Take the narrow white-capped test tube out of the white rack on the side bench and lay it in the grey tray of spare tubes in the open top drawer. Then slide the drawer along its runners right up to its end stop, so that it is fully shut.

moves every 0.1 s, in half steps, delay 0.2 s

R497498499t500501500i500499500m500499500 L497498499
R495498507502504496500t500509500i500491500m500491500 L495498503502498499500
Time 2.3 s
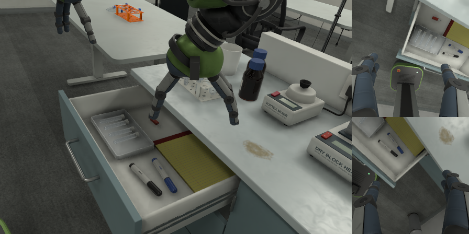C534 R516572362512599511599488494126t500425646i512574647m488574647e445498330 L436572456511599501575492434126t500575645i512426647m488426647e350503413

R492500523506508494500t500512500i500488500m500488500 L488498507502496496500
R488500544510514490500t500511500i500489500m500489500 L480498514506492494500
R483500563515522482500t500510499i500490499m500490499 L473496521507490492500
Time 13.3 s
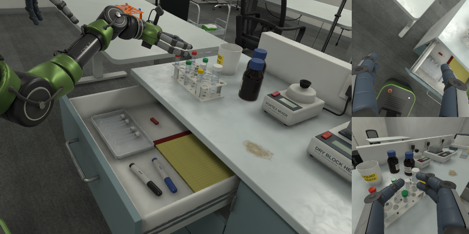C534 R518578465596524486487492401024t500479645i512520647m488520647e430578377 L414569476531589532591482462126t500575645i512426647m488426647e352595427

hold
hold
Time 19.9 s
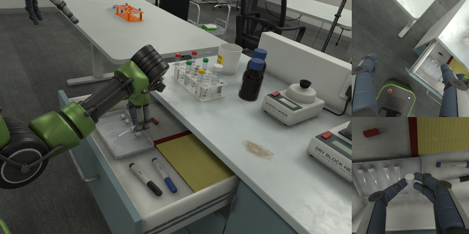C534 R485628427505600503554500416010t500486645i512514647m488513646e435593349 L414569476531589532590482461126t500575645i512426647m488426647e352595427

R498532501t500507498
R498548501t500506498i500492497m500494498
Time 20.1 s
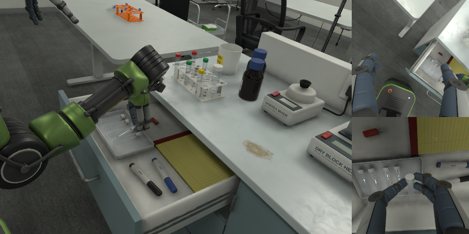C534 R485628427505600503554500416010t500486645i512514647m488512646e435593349 L414569476531589532591482461126t500575645i512426647m488426647e352595427

R497556499
R499552498i500493497
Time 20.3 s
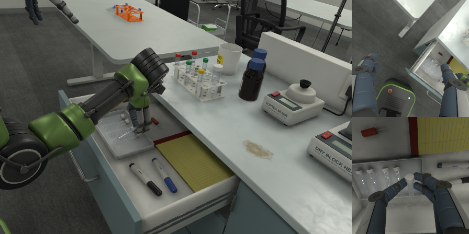C534 R485632427505600503554500416010t500486645i512514647m488512646e434593348 L414569476531589532591482461126t500575645i512426647m488426647e352595427

R499544498i500494498m500495498
R499534498500500500500t500506498
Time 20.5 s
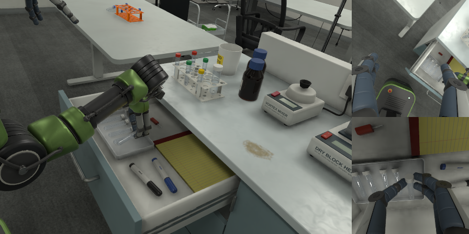C534 R485636427505600503554500416010t500486645i512514647m488512646e434593348 L414569476531589532591482461126t500575645i512426647m488426647e352595427

R499526498
R499524498
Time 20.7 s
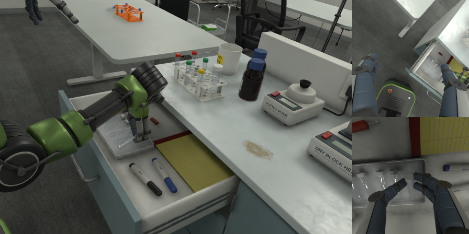C534 R485639427504600503554500416010t500486645i512514647m488512646e434594347 L414569476531589532591482461126t500575645i512426647m488426647e352595427

R499520498
R499514498
